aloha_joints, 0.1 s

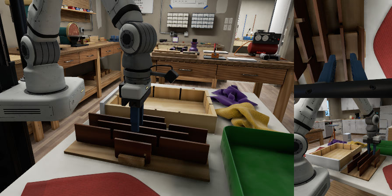R joints 41 29 112 1 39 -24, 427 -314 97, 1 0 -100, -31 -95 0, 26. Torso joints 480. Camera 411 -771 345, 8 93 -35, 100 -7 3
[0.724, 0.511, 1.956, 0.014, 0.674, -0.417, 0.24, 0.480]

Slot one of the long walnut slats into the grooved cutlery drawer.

[0.724, 0.516, 1.952, 0.014, 0.674, -0.417, 0.24, 0.480]
